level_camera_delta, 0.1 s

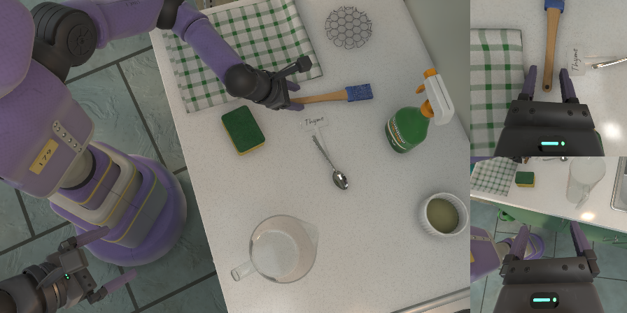R -173 674 39, 66 60 45, 59 -5 -80, 68. L 145 911 395, 71 70 11, 15 0 -99, 37. Camera 939, 1 96 27, 100 -1 0

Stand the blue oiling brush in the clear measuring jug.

R500500500500500500500 L503504500
